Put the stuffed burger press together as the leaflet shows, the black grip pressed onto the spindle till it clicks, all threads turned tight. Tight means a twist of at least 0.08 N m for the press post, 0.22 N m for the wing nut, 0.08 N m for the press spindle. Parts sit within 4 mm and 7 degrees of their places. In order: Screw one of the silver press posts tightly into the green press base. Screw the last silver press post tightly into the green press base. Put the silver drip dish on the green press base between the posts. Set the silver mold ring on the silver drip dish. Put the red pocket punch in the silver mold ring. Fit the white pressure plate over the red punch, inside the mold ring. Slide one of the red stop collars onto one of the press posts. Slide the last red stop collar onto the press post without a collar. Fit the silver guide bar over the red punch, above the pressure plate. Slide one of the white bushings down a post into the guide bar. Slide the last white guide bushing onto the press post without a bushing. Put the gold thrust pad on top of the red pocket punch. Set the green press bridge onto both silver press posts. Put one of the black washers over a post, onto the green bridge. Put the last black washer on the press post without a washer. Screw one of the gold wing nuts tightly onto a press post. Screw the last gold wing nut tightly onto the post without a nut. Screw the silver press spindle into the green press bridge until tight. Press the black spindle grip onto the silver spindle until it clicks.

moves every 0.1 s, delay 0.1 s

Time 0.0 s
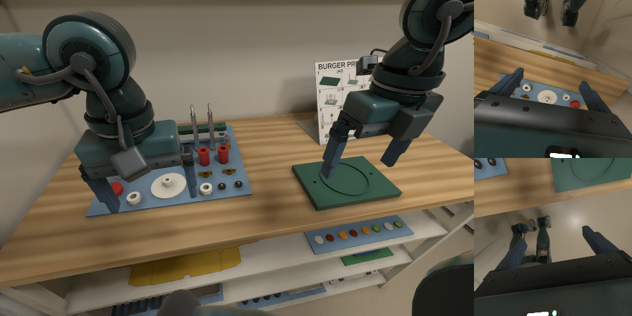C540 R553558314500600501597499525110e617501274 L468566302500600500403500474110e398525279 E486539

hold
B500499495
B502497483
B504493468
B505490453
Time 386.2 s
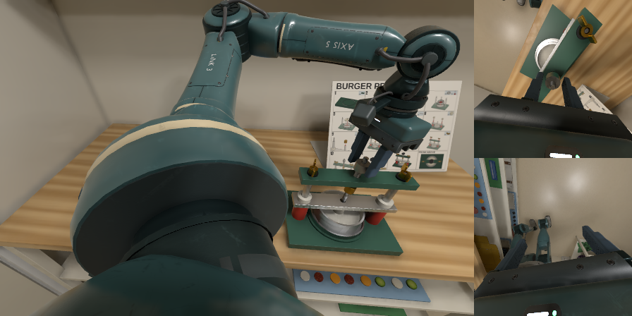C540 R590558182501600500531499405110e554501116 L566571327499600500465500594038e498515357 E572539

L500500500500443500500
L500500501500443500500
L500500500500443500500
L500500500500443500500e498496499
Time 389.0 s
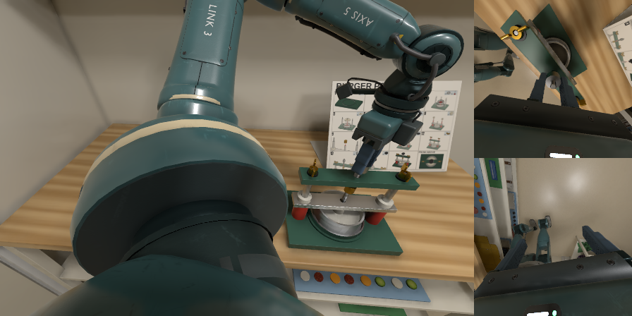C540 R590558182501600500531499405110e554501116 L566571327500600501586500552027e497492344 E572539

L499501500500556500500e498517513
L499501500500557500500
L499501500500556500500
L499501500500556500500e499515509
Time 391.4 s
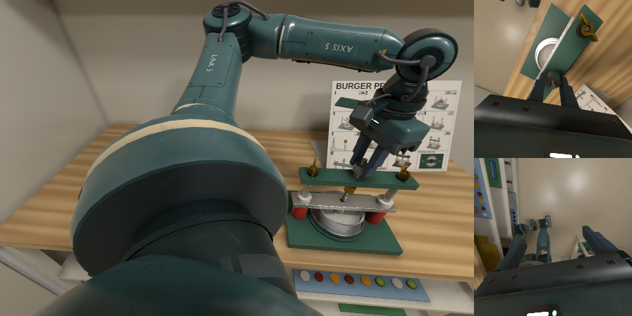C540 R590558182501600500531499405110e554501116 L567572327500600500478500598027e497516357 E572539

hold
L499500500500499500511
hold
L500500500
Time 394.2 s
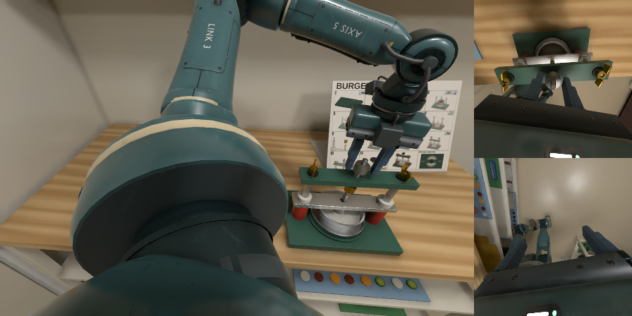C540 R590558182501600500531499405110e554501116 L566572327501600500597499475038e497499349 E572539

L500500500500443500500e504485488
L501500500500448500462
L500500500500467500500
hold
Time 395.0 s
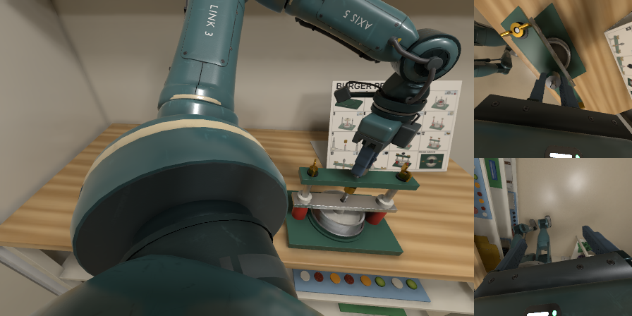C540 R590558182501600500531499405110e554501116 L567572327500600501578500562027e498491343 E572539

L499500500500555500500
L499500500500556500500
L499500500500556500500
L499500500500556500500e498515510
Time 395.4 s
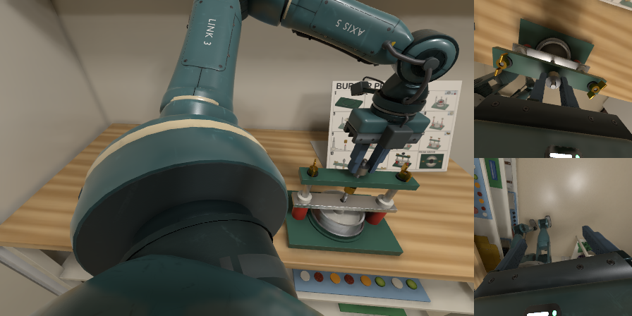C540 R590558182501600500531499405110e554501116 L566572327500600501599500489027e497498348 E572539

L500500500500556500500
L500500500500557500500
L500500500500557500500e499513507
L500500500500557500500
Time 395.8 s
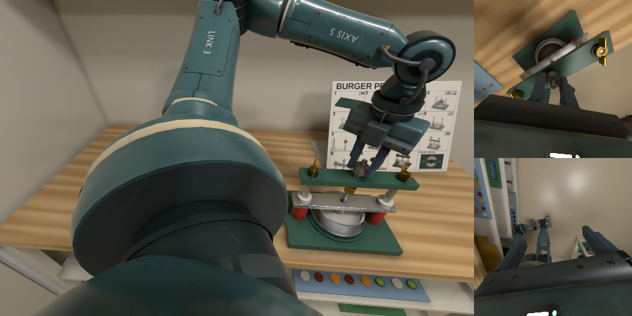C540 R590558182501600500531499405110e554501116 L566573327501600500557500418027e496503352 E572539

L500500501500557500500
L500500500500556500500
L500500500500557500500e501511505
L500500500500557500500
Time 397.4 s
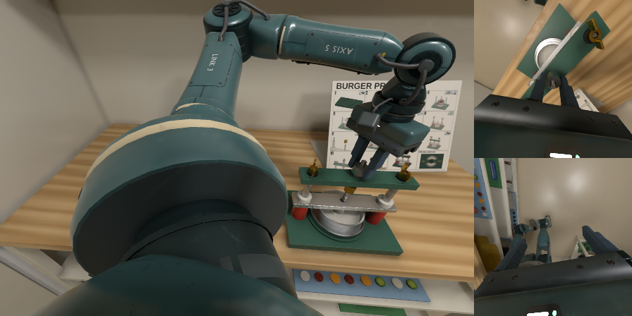C540 R590558182501600500531499405110e554501116 L567573327499600500470500595027e498515357 E572539

hold
hold
L500500500500500500511
hold
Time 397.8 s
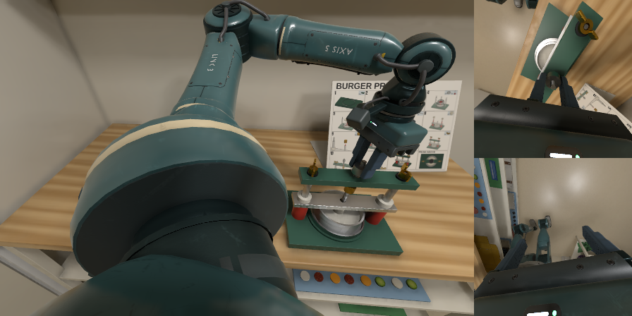C540 R590558182501600500531499405110e554501116 L567573327499600500480500598027e498515357 E572539

hold
L500500500
L500500500500487500500e499502501
L500500500500464500500
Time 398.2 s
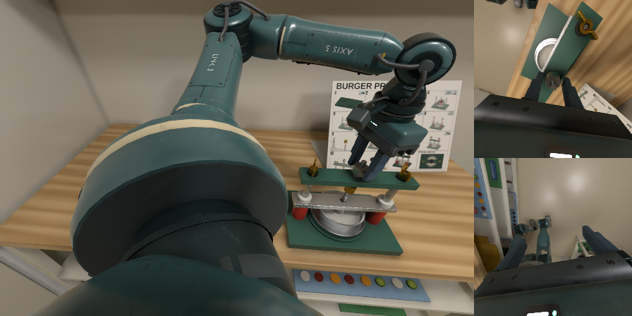C540 R590558182501600500531499405110e554501116 L567573327499600500480500598038e498515357 E572539

L500500500500448500500
L500500500500444500500e498498500
L499500500500444500500
L499500500500444500500
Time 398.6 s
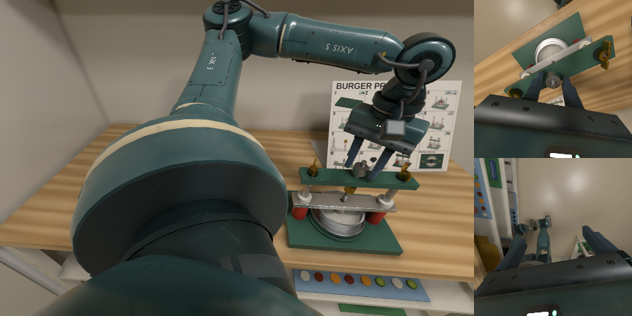C540 R590558182501600500531499405110e554501116 L567573327499600500422500563038e498515357 E572539

L500499500500443500500
L500500500500444500500
L500500500500443500500e498497499
L500500500500443500500
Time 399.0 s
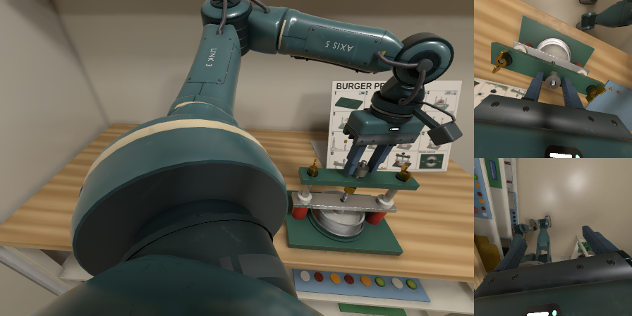C540 R590558182501600500531499405110e554501116 L566573327500600499402499482038e497512356 E572539

L500500500500443500500
L500500499500444500500
L500500499500444500500e499494498
L499500500500444500500
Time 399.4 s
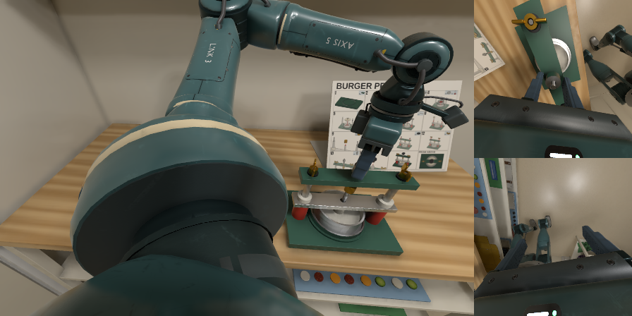C540 R590558182501600500531499405110e554501116 L566573327500600499451499413038e497509355 E572539

L500500500500443500500
L500500499500444500500
L500499500500444500500e500492495
L500500500500443500500
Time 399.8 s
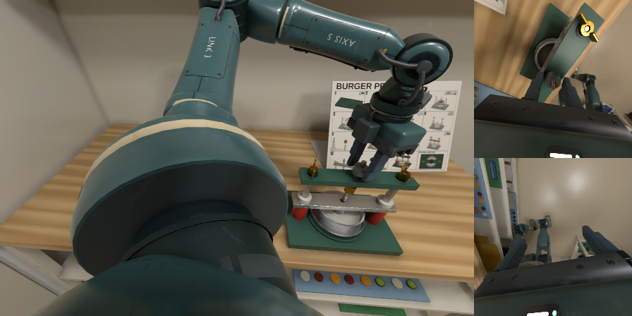C540 R590558182501600500531499405110e554501116 L566573327501600500534499406038e496505353 E572539

L500500500500443500500
L501500500500444500500e503488493
L501500499500444501500
L500500500500444501500
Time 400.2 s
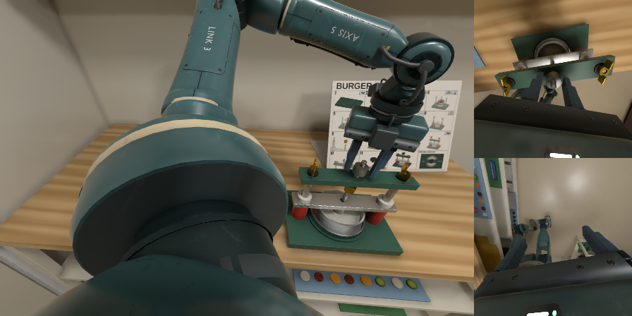C540 R590558182501600500531499405110e554501116 L566573327501600500594499465038e497500350 E572539

L500500500500443500500e502488491
L500500500500444500500
L500500500500457500462
L501499500500480500500
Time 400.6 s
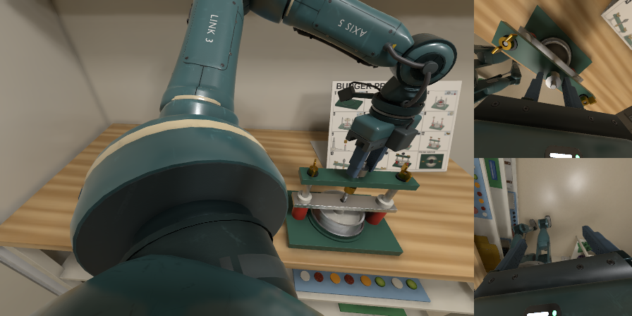C540 R590558182501600500531499405110e554501116 L566573327500600500587500549038e498494346 E572539

L500500500500495500500
hold
hold
hold
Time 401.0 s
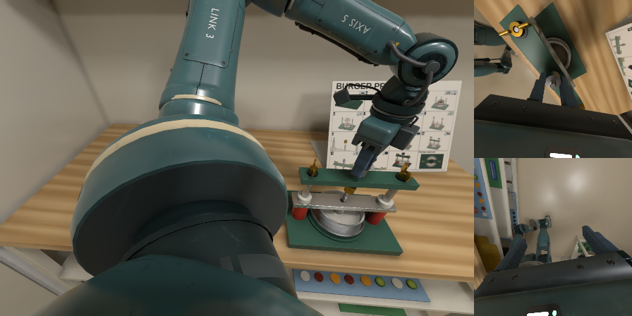C540 R590558182501600500531499405110e554501116 L567573327500600500577500564027e498493344 E572539

L500501500500513500500
L500501500500536500500
L499501500500551500500e497516512
L499501500500556500500
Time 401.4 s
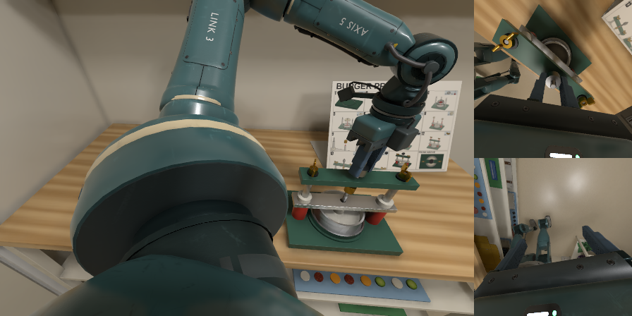C540 R590558182501600500531499405110e554501116 L567573327500600500595500532027e498494346 E572539

L500501500500556500500
L500501500500556500500
L500501500500556500500e498514509
L500501501500557500500
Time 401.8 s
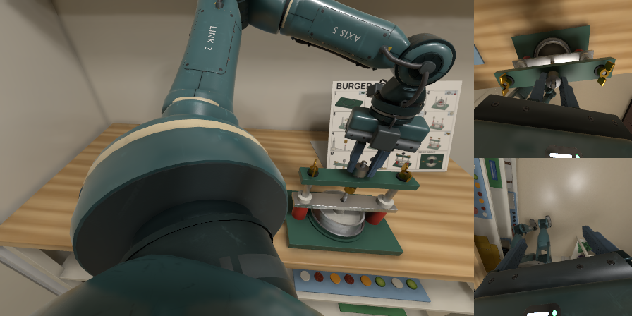C540 R590558182501600500531499405110e554501116 L566573327500600500586500450027e497500350 E572539

L500501501500557500500
L500501500500556500500e498512507
L500501500500556500500
L500501500500556500500
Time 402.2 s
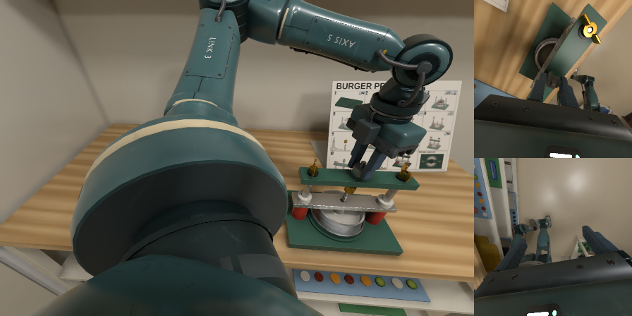C540 R590558182501600500531499405110e554501116 L566574327500600500517500401027e496506353 E572539

L500501500500556500500
L501501500500557500500e500510505
L501501500499557500500
L501501500499557500500
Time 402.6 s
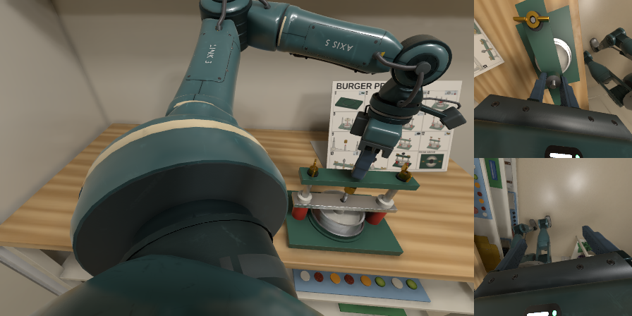C540 R590558182501600500531499405110e554501116 L566574327500600500436500423027e497510355 E572539

L500501500500556500500
L500501500500556500500e501508503
L500501499500557500500
L500501499499556500500
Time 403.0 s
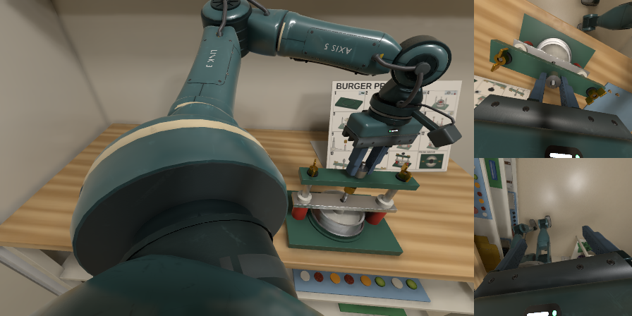C540 R590558182501600500531499405110e554501116 L566574327500600500400500499027e497513356 E572539

L500501499500556500500e502506502
L500501499500556500500
L500501499500557500500
L500501499500557500500e501507502
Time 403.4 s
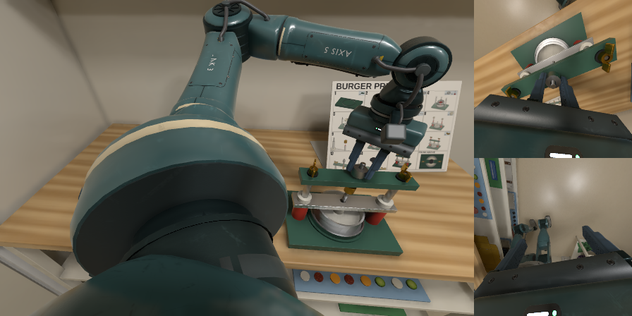C540 R590558182501600500531499405110e554501116 L567574327500600500434500575027e497515357 E572539

L500501499500544500500
L499500500500521500500
hold
hold
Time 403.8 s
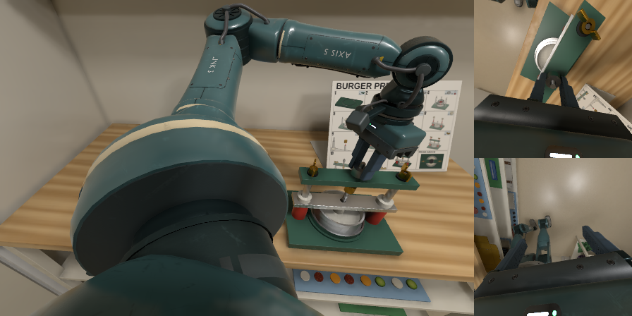C540 R590558182501600500531499405110e554501116 L567574327500600500479500598027e498517357 E572539

L499500500500500500500
hold
hold
L499500500500500500511
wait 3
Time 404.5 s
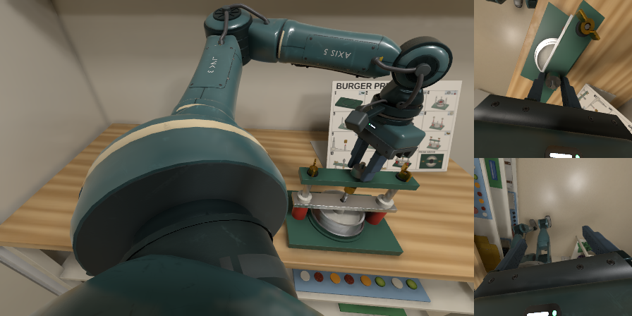C540 R590558182501600500531499405110e554501116 L567574327500600500480500598037e498517358 E572539

L501500500500486500500
L501500500500464500500
L500500500500449500500
L500500500500444500500e499497499
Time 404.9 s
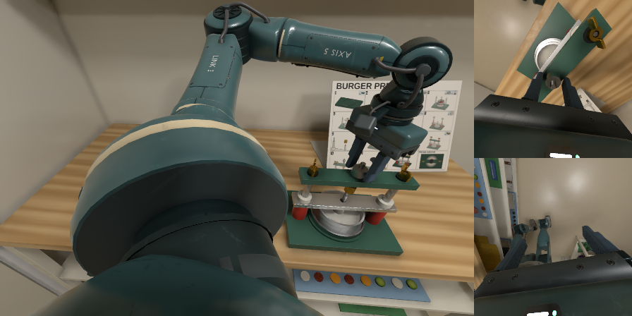C540 R590558182501600500531499405110e554501116 L567574327500600500455500589038e498516357 E572539

L500500500500444500500
L500500500500443500500
L500499500500443500500
L499500500500443500500e498496499
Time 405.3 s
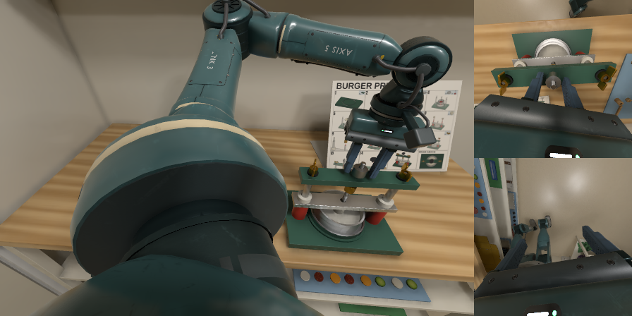C540 R590558182501600500531499405110e554501116 L567574327500600500403500525038e497513356 E572539

L500500500500443500500
L500500500500444500500
L500500500500443500500e498496499
L499500499500444500500
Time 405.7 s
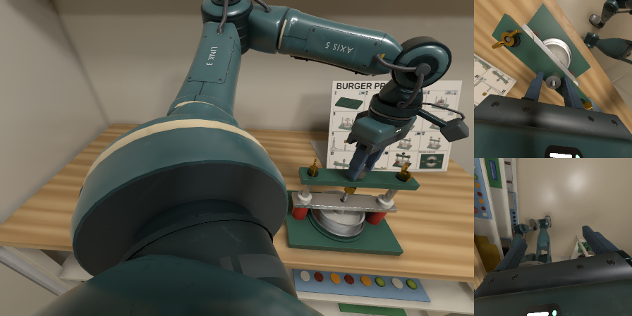C540 R590558182501600500531499405110e554501116 L566574327500600499419499442038e497511355 E572539

L499500500500444500500
L500500500500444500500
L501500500500443500500e500493497
L500500500500444500500
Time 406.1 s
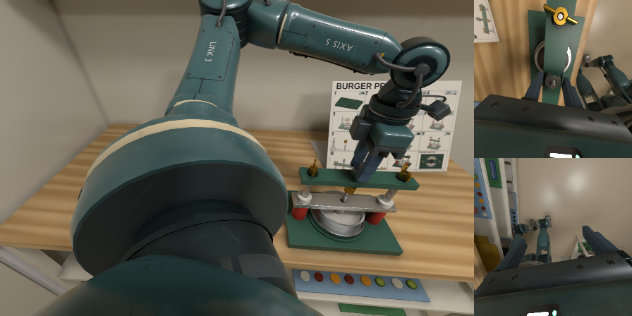C540 R590558182501600500531499405110e554501116 L566575327500600499491499400038e497508354 E572539

L500500499500443500500
L500500499500443500500
L500500500500443500500e501490494
L500500500500443500500
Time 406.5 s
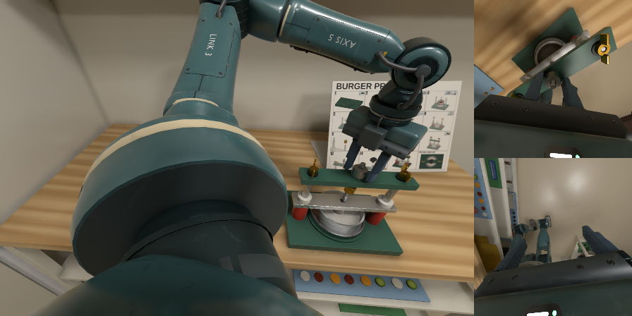C540 R590558182501600500531499405110e554501116 L566575327501600500570499428038e497504352 E572539

L501500500500444500500
L501500500500443501500e503487492
L501499500500444500500
L500500500500444500500
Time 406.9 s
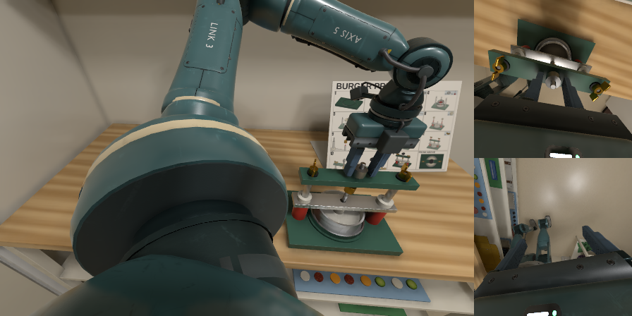C540 R590558182501600500531499405110e554501116 L567575327500600500600500508038e498498349 E572539

L499500500500457500462
L500500500500479500500
hold
hold
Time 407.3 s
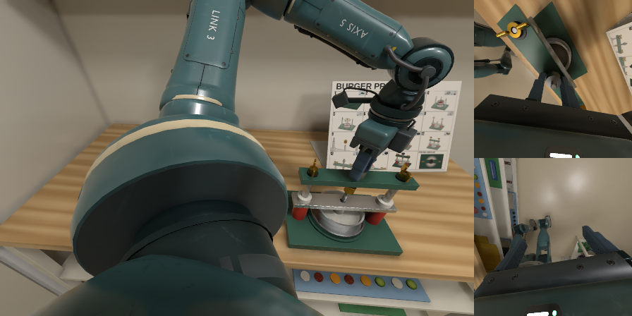C540 R590558182501600500531499405110e554501116 L567575327500600501577499564028e498493345 E572539

hold
L500500500500500501500
L500500500500513501500e500506505
L500500500500536500500
L500500500500551500500
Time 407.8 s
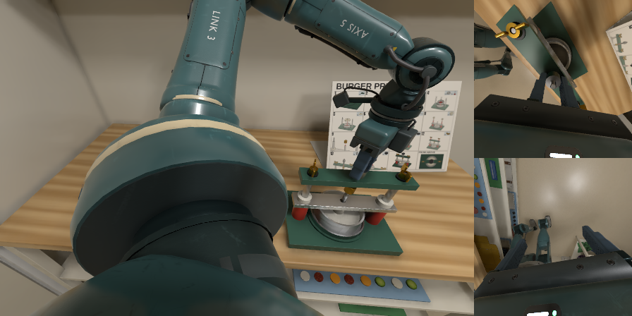C540 R590558182501600500531499405110e554501116 L567575327500600501582500557027e498494346 E572539

L500500500500555500500
L500500500500557500500e498516510
L500500500500557500500
L500500500500557500500
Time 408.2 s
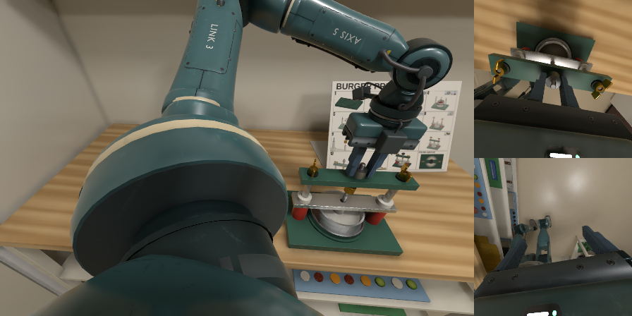C540 R590558182501600500531499405110e554501116 L566575327500600500598500480027e497500350 E572539

L500500500500556500500
L500500500500556500500e499513507
L500500500500556500500
L500500500500557500500
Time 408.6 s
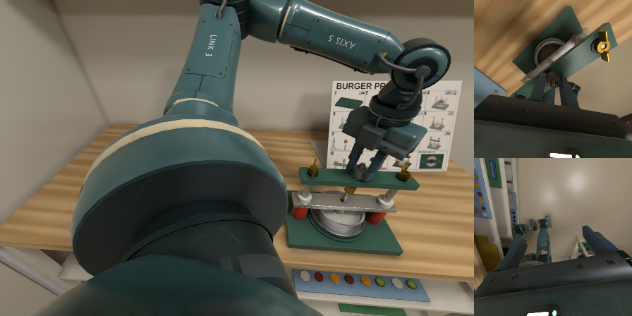C540 R590558182501600500531499405110e554501116 L566575327500600500548500412027e497506353 E572539

L500500500500557500500
L500500500500557500500e500510505
L501500500500557500500
L501500500500557500500
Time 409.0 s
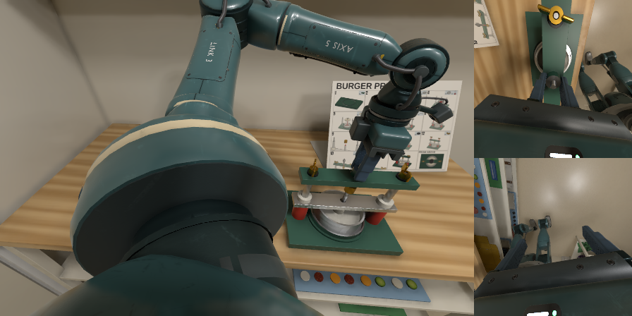C540 R590558182501600500531499405110e554501116 L566575327500600500464500407027e497510355 E572539

L501500500500556500500
L501500500500557500500e500508503
L501500500499557500500
L500500499499556500500
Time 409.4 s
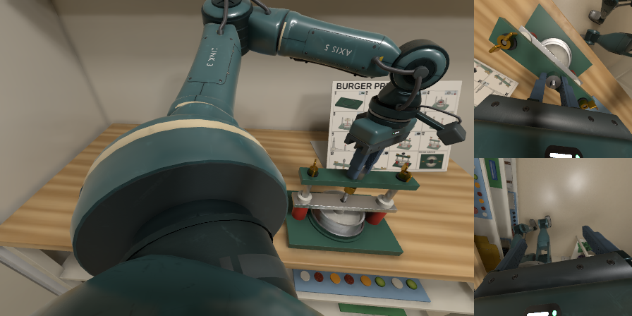C540 R590558182501600500531499405110e554501116 L566575327500600500405500467027e497512356 E572539

L500500499500556500500
L500500499500556500500e501507503
L500500499499556500500
L500500499499556500500
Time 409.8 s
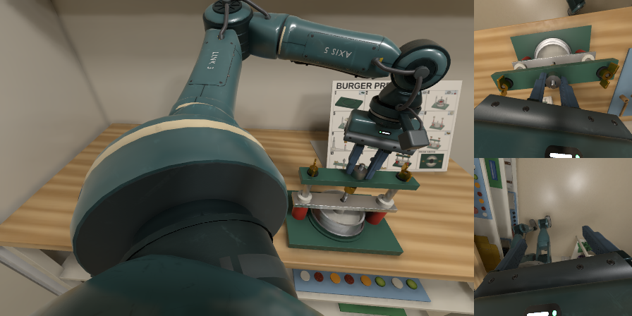C540 R590558182501600500531499405110e554501116 L567575327500600500414500551027e498515357 E572539

L500500499500557500500
L500500499500544500500e502505501
L501500500500523500500
hold
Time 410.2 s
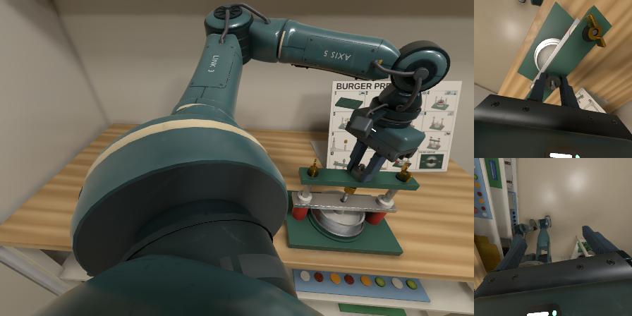C540 R590558182501600500531499405110e554501116 L567576327499600500473500596028e498517357 E572539

hold
L500500500500501500513
hold
hold
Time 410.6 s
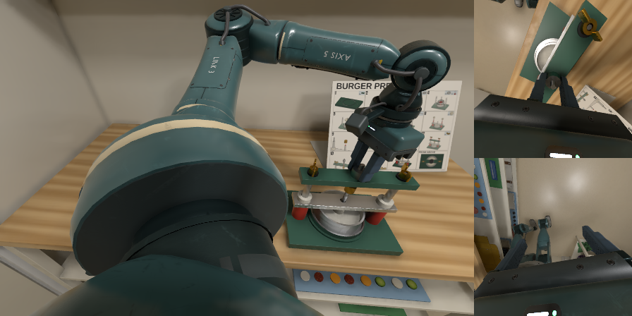C540 R590558182501600500531499405110e554501116 L567575327499600500478500598029e498517358 E572539

hold
hold
hold
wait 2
L500491500
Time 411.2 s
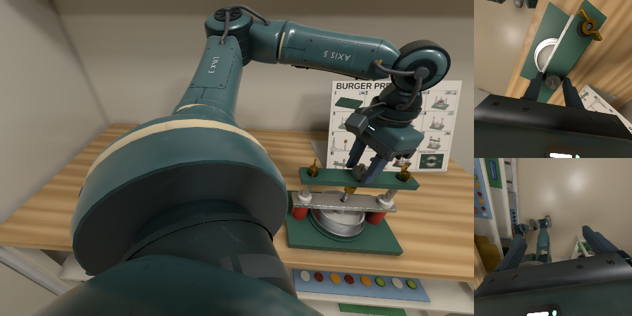C540 R590558182501600500531499405110e554501116 L567575327499600500479500598040e498517358 E572539

L500480500
L500469499
L500462500500500500534
L499457501
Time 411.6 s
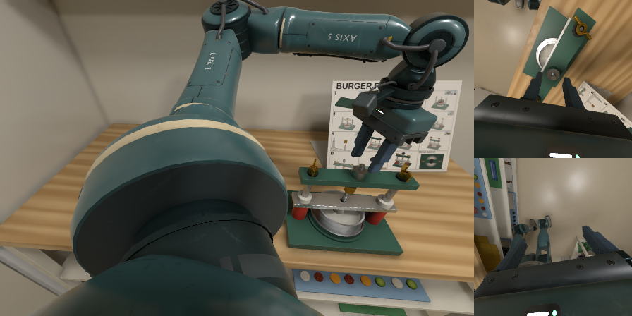C540 R590558182501600500531499405110e554501116 L567565327499600500479500598040e497514357 E572539

L496456502500497501500
L484461508500489501500e489495499
L471469515500481502500
L461486520499475503500
